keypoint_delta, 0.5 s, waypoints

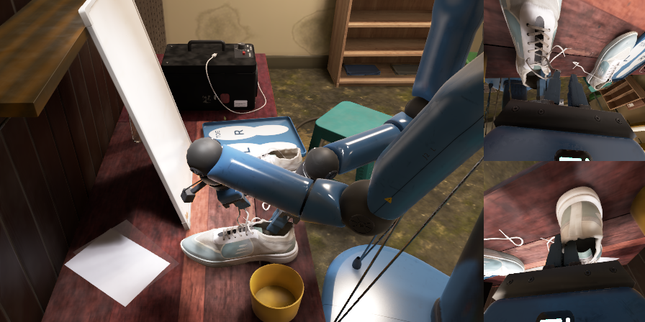R 88 767 758, -42 91 4, -13 -1 -99, 8. L 8 686 766, 34 85 40, -20 -35 92, 19. Base. Camera 825, 1 60 80, 100 -1 0

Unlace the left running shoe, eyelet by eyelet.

R501504501500500493502500508 L515527438533477510541475512 B500500500
